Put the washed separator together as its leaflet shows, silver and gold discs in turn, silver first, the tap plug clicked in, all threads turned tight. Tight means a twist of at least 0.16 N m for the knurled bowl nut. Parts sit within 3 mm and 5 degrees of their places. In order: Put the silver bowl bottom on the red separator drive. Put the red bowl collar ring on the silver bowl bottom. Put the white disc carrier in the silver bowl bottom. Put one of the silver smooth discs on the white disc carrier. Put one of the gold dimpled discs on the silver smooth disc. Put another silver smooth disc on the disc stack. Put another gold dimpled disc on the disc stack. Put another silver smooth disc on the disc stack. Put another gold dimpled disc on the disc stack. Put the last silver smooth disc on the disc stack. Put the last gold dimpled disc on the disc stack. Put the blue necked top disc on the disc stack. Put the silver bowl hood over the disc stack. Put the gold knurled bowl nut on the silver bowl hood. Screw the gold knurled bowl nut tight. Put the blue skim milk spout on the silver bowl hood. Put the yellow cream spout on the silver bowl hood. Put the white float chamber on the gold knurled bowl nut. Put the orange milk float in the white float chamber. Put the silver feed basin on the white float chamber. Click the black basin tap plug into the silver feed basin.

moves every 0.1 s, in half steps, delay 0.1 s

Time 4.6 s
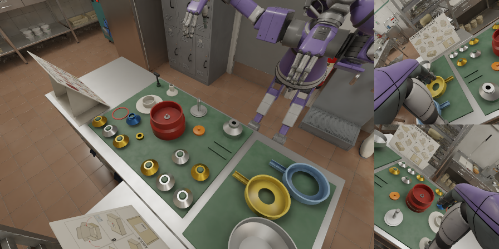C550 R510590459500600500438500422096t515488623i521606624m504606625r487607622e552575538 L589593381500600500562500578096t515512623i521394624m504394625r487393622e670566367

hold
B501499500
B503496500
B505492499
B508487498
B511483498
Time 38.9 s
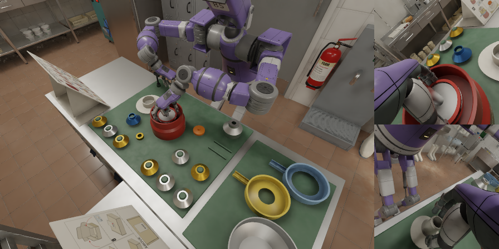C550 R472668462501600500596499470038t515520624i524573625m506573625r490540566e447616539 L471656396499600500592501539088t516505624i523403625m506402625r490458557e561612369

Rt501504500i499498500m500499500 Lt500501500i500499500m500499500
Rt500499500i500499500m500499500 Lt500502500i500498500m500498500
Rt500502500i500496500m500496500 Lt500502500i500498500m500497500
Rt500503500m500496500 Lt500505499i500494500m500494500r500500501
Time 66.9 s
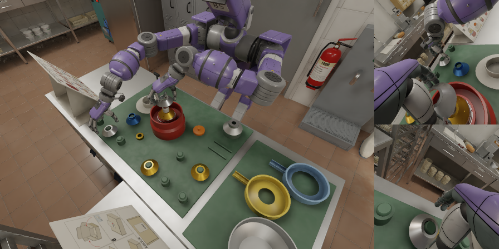C550 R397666389499600499421499439087t515496624i524597626m506597625r490540566e448611473 L471635396499600499598501522072t515496624i524409625m506409625r490460563e562602370

L501540502
L501556502e502524496
L500556500498500501500e506520495
L500542500e505516496
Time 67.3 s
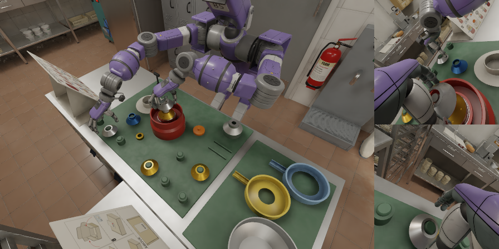C550 R397667389499600499421499439087t515496624i524597626m506597625r490540566e448611473 L471643396499600499598501522072t515496624i524409625m506409625r490460563e563606369

L500528500e503512498
L500520500e497514500
L500518500e502512499
L500522500
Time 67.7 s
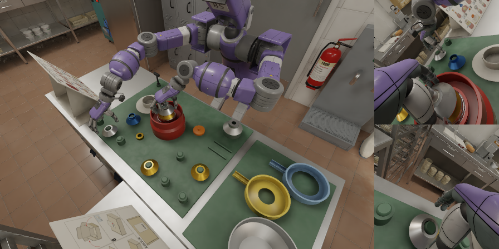C550 R397667389499600499421499439087t515496624i524597626m506597625r490540566e448611473 L471649396499600499598502522072t515496624i524409625m506409625r490460563e563609369

L500522500
L501520502
hold
L500500500
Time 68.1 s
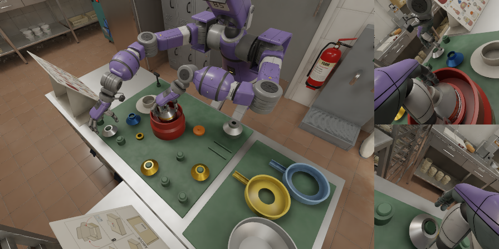C550 R397667389499600499421499439087t515496624i524597626m506597625r490540566e448611473 L471653396498600499598502522072t515496624i524409625m506409625r490460563e563611368

hold
Lm500501500
Lt500499500i500501500
L500502500t500501500i500499500m500499500
Lt500502500i500498500m500498500
Lt500502500i500497500m500497500
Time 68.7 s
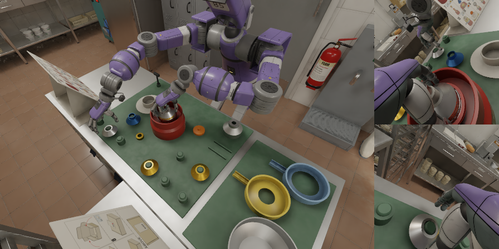C550 R397666389499600499421499439087t515496624i524597626m506597625r490540566e448611473 L471653396498600499598502522074t515498624i524408625m506408625r490460563e563611368

Lt500503500i500497500m500497500
L500496500t500506500i500495500m500494500r500500502
L500476500m500497500
L498454494500498500500m500498500r500500502
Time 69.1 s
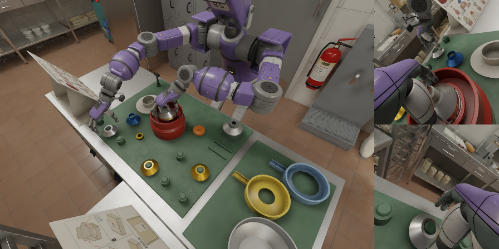C550 R397667389499600499421499439087t515496624i524597626m506597625r490540566e448611473 L471651396498600499598502522085t515503624i524403625m506403625r490460564e563610368

L491456472500492500500r500500502
L482470446500486500500
L474488419500480500500
L470500407500476500500e492496503
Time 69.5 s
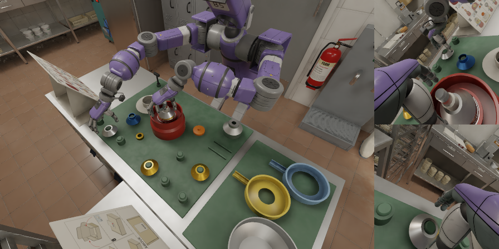C550 R397666389499600499421499439087t515496624i524597626m506597625r490540566e448611473 L467645386499600499595502531087t515504624i524403625m506403625r490460566e562607369

L470510400500474500500e486498505
L470512403500474500500
L470524407500474500500
L472542409500476500500
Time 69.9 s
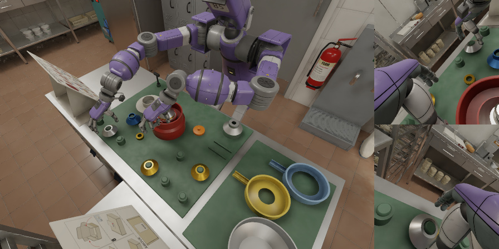C550 R397666389499600499421499439087t515496624i524597626m506597625r490540566e448611473 L461647365499600500588501548087t515504624i524403625m506403625r490460566e558608371

L471550412498476501500
L471550412498476501500
L473552410498476501500
L473550418498478501500
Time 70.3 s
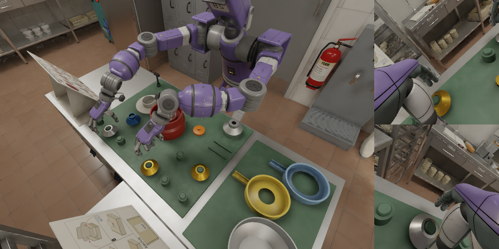C550 R397666389499600499421499439087t515496624i524597626m506597625r490540566e448611473 L456658347500600500578500562087t515504624i524403625m506403625r490460566e550614375

L481550442498484501500
L489546468498492501500e473516520
L495528486
hold
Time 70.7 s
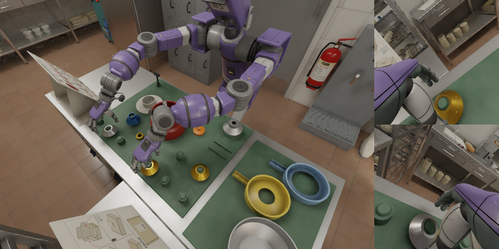C550 R397666389499600499421499439087t515496624i524597626m506597625r490540566e448611473 L453666338499600500574501568087t515504624i524403625m506403625r490460566e543617380

L500504500
hold
hold
hold
L500516500
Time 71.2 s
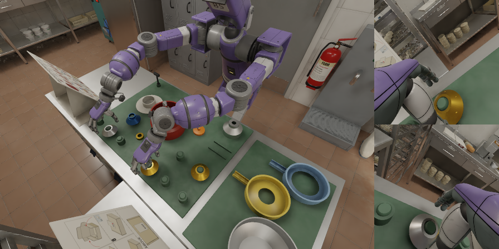C550 R397667389499600499421499439087t515496624i524597626m506597625r490540566e448611473 L453667338499600499574501568087t515504624i524403625m506403625r490460566e543617380

L502532499
L502538499
L500530500500498500500
L498524501
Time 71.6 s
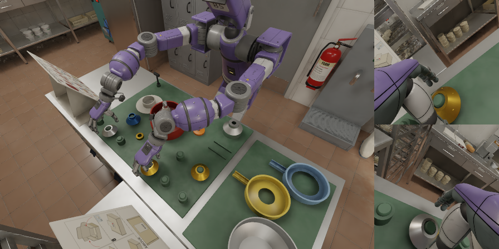C550 R397666389499600499421499439087t515496624i524597626m506597625r490540566e448611473 L454672338499600499574501568087t515504624i524403625m506403625r490460566e543621380

L498518501
L500510500
hold
hold
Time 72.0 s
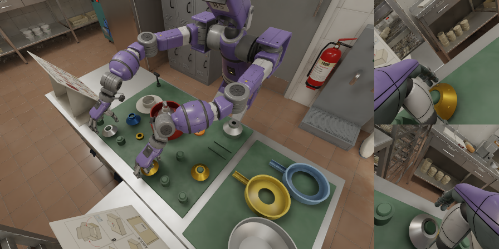C550 R397666389499600499421499439087t515496624i524597626m506597625r490540566e448611473 L453675338499600499573501568087t515504624i524403625m506403625r490460566e542622380

hold
Lt500493500i500506500m500505500
hold
Lt500494500i500505500m500505500
Lt500499500i500501500m500501500
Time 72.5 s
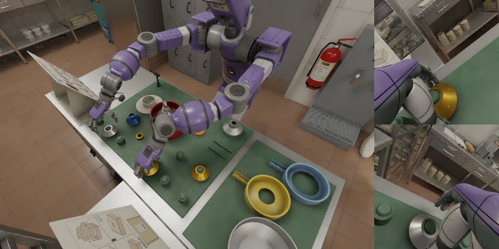C550 R397666389499600499421499439087t515496624i524597626m506597625r490540566e448611473 L453675338499600499573501568074t515497624i524408625m506408625r490460566e542622380

Lt500496500i500502500m500502500r500500499
Lr500500498
L500488500i500503500r500500497
L500464500t500496501m500502500
L503444510500502500500
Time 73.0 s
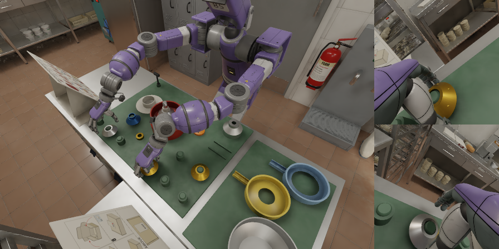C550 R397667389499600499421499439087t515496624i524597626m506597625r490540566e448611473 L453672338499600499573501568072t515496624i524409625m506409625r490460563e543620380

L510438533500506500500
L518436554500510500500t500496500e543462468
L524432572500514500500
L527432582500514500500
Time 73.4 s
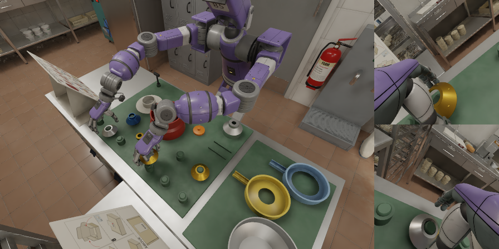C550 R397666389499600499421499439087t515496624i524597626m506597625r490540566e448611473 L456659348499600499577502563072t515496625i524409625m506409625r490460563e551613374

L527432590502516499500
L526432588502516499500
L526430588502516499500e524458492
L528432587502514499500
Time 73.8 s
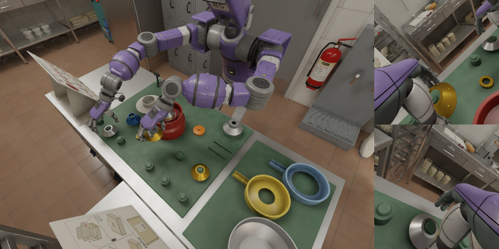C550 R397666389499600499421499439087t515496624i524597626m506597625r490540566e448611473 L462645366498600499584502555072t515496624i524409625m506409625r490460563e558606371

L527430590502516499500
L528444591502516499500
L529460598502518499500
L527484592502516499500
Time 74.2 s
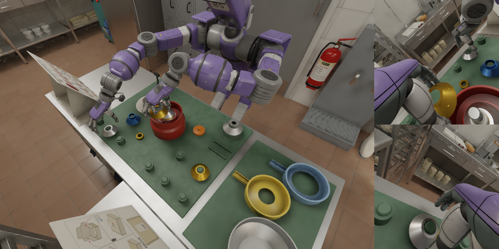C550 R397667389499600499421499439087t515496624i524597626m506597625r490540566e448611473 L468633385498600499589502545072t515496624i524409625m506409625r490460563e560600371

L520504570502512499500e501490502
L512512543502508499500e498498501
L507508520
hold
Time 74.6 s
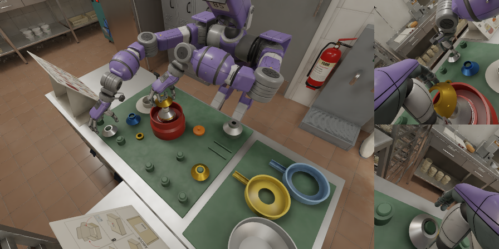C550 R397667389499600499421499439087t515496624i524597626m506597625r490540566e448611473 L471634396499600500592501539072t515496624i524409625m506409625r490460563e560600371

hold
hold
R500518500 L500520500499500498500
R502534499 L500540500498500497500
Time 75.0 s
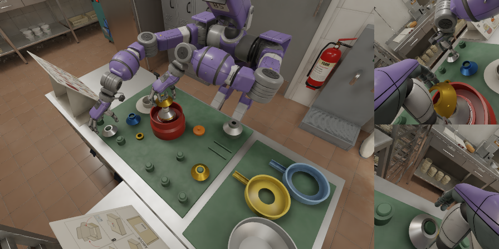C550 R397667389499600499421499439087t515496624i524597626m506597625r490540566e448612473 L471635396499600499592501539072t515496624i524409625m506409625r490460563e560600371

R502536499 L498554501498500497500
R500530500 L500556500
R500522500 L500544500
R500520500 L500528500e503508498
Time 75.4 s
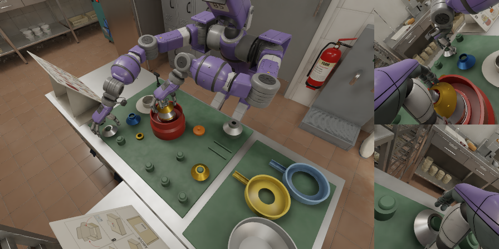C550 R397674389499600499421499439087t515496624i524597626m506597625r490540566e448615473 L471646396500600498592500539072t515496624i524409625m506409625r490460563e560606370

L500520500
L500516500
L500520500
L500522500
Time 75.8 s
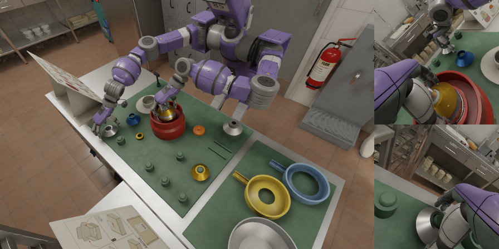C550 R397675389499600499421499439087t515496624i524597626m506597625r490540566e448616472 L471650396500600498592500539072t515496624i524409625m506409625r490460563e560607370

R500500500 L500516500
hold
hold
Rt500505501i500498500m500497500 L500500500t501497500i499502500m500501500
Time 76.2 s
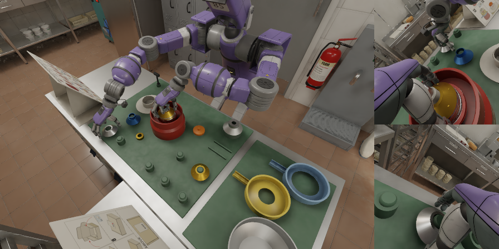C550 R397675389499600499421499439087t515496624i524597626m506597625r490540566e448616472 L471652396500600498592500539072t515496624i524409625m506409625r490460563e560608370

Rt500507501i500496500m500495500 L500502500t500499500i500501500
Rt500506500i500496500m500495500 Lt500501500i500499500m500499500
Rt500504500i500496500m500495500 Lt500501500i500498500m500498500
Rt500503500i500496500m500496500 Lt500502500i500498500m500497500
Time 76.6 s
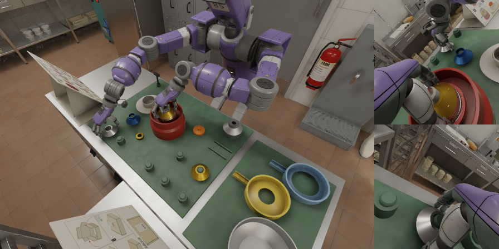C550 R397675389499600499421499439075t515502625i524593626m506592625r490540566e448616472 L471652396500600498592500539074t515497624i524408625m506408625r490460563e560608370

Ri500499500m500499500 L500496500t500503500i500497500m500497500
Rm500499500r500500498 L500474500t500506500i500494500m500495500r500500501
Rt500503500 L504454495i500495500m500497500r500500502
Ri500499500r500500497 L515458474500502500500i500498500m500498500
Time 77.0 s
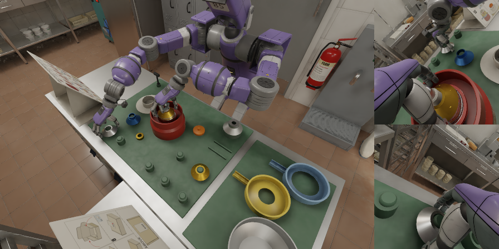C550 R397675389499600499421499439073t515503625i524592626m506591625r490540564e448616472 L471648396500600498592500539085t515503624i524402625m506403626r490460564e560606370

R500496500m500498500 L529476446500504500500r500500502
R502476499 L541494424500506500500e568500477
R504454499 L548506411500508500500
R524440502501494502500 L550516407501508502500
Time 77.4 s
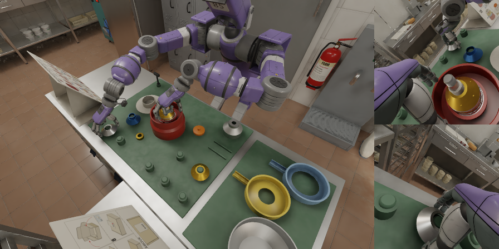C550 R397671389499600499421498439073t515503624i524591625m506591625r490540563e448613473 L479645381500600498594501535086t515504624i524403625m506403626r490460566e573606366

R548444504500488500500 L548526411501506502500
R572442506500482500500 L548530411500506500500
R589444508502480499500e488456547 L548532411500506500500
R598442507502476499500 L548534411500508500500e555516496
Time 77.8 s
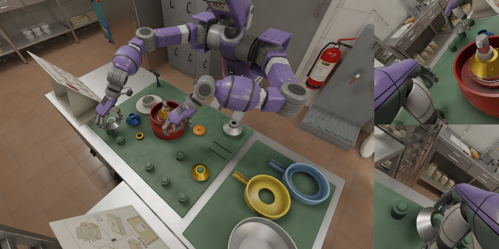C550 R411659390498600499428498430073t515503624i524591625m506591625r490540563e445605482 L489651363499600499595501531086t515504624i524403625m506403626r490460566e587612364

R600444507502476499500 L550534410500508500500
R600442507500476497500 L548532411500506500500
R599446508500476497500 L548534411500506500500
R598444507502476499500 L548532411501508502500
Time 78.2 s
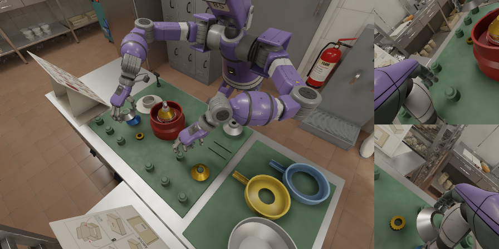C550 R431647392499600499441498419073t515503624i524591625m506591625r490540563e444599488 L499658345499600499597501526086t515504624i524403625m506403626r490460566e596615364

R599442506502476499500 L546534415
R599442506502476499500e508464507 L533536440500504500500
R600446507502476499500e510462503 L519540466
R603460508499474498500 L508526487
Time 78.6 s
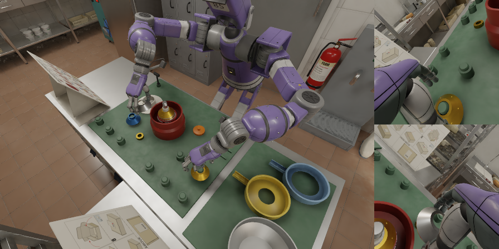C550 R452635394499600499456498410073t515503624i524591625m506591625r490540563e445592490 L506665332499600500597501523086t515504624i524403625m506403626r490460566e599619364

R603480508500476497500
R585498506502480499500
R561510504502486499500
R530512503500492500500
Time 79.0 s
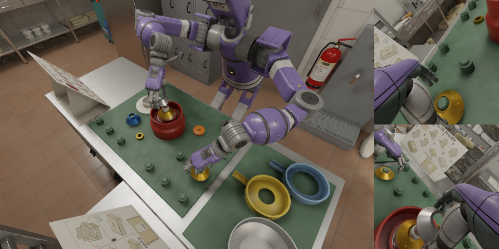C550 R469634395499600499469499405073t515503624i524591625m506591625r490540563e446590488 L507666331499600500597501523086t515504624i524403625m506403626r490460566e599620364

R511506502
hold
R500500500500500497500
hold
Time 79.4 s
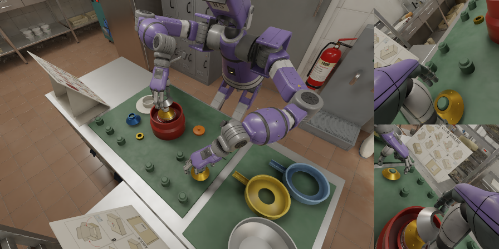C550 R471634396499600499470499405073t515503624i524591625m506591625r490540563e446590488 L507666331499600500597501523086t515504624i524403625m506403626r490460566e599620364

hold
R500518500 L500518500500502500500
R500538500e497510500 L500534500
R498554501 L500538500e500508500
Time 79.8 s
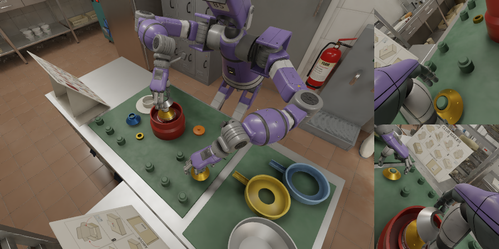C550 R471638396500600499470499405073t515503624i524591625m506591625r490540563e446592488 L507670331499600500598501522086t515504624i524403625m506403626r490460566e599621364

R500554500 L500530500
R500542500 L500522500
R500528500 L500518500
R500520500 L500510500
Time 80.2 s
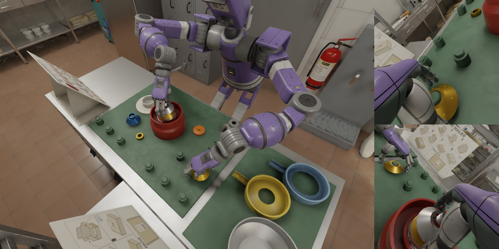C550 R471647396500600499470499405073t515503624i524591625m506591625r490540563e445596488 L507675331499600500598501522086t515504624i524403625m506403626r490460566e599622364

R500518500 L500504500
R500518500
R500518500
hold
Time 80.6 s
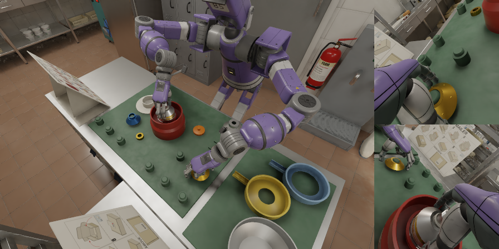C550 R471651396500600499470499405073t515503624i524591625m506591625r490540563e444598488 L507676331499600500598501522086t515504624i524403625m506403626r490460566e599623364

R500504500
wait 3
Rt499502500m500499500 Lt500495500i500506500m500505500
R500502500t500501500m500499500
Rt500499500i500501500m500501500 Lt500495500i500506500
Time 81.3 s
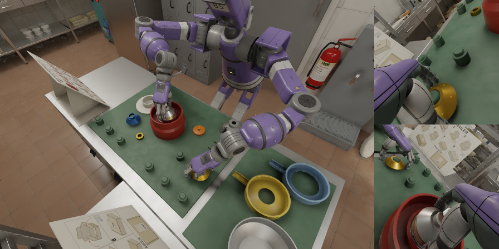C550 R471651396500600499470499405073t515503624i524591625m506591625r490540563e444598488 L507676331499600500598501522078t515500624i524407625m506407626r490460566e599623364

Rt500498500i500502500m500502500 Lt500499500i500501500m500501500
Rt500497500i500503500m500503500 Lt500497500i500502500m500502499r500500499
R500496500t500497500i500503500m500503500 Lt500497500i500502500r500500498
R500476500t500495500i500504500m500504500r500500502 Lt500497500m500502500r500500497
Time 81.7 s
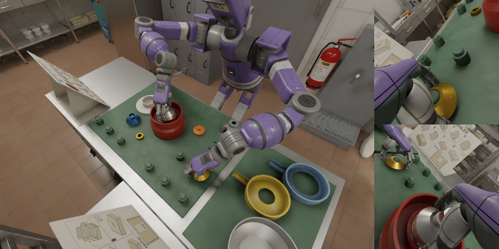C550 R471651396500600499470499405079t515500624i524594626m506594625r490540563e444598488 L507676331499600500598501522073t515497624i524410625m506409625r490460565e599623364

R496458501 Lt500497500i500503500
R473460508500498500500r500500503e500480520 Lm500502500
R446476515500494500500m500501500 L500496500t500496500m500502500
R422496519500492500500 L498476501
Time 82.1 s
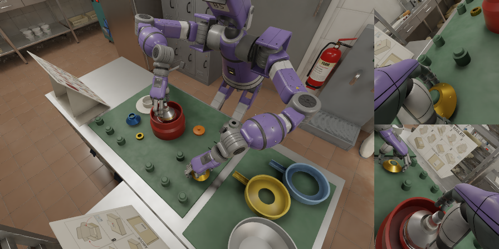C550 R465644397500600499472499404086t515496624i524597626m506597625r490540566e444595491 L507675331499600500598501522072t515497624i524410625m506410625r490460563e599622364

R407512522500490500500 L498454504
R405526524500490500500 L487442520
R408534524498490501500 L478444541t500497500
R410540523500490503500e494526529 L465444564m500501500e494488499
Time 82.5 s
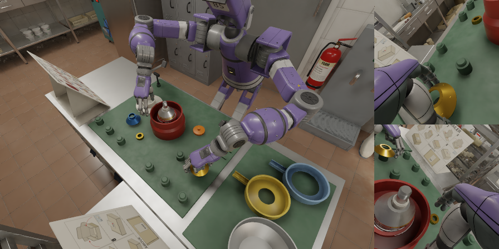C550 R446649401500600499479499402086t515496624i524597626m506597625r490540566e441602500 L504665336499600500598501522072t515497624i524410625m506410625r490460563e598619364

R410542523501490502500e497522522 L456444578t500498500e480474497
R411542522500490500500 L452446586r500500501e470468497
R416542521500492500500 L450442587e462466499
R439546516500494500500 L452446586i499501500e457472500
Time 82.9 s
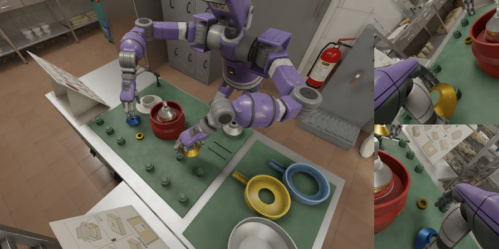C550 R428657406500600499486499401086t515496624i524597626m506597625r490540566e441607504 L495653352499600499598501522072t515497624i524410625m506410625r490460563e593613364

R466540508 L452444586r500500501e451470502
R488528504 L455448586t500498500e448470504
L453440588e443462508
L454444585
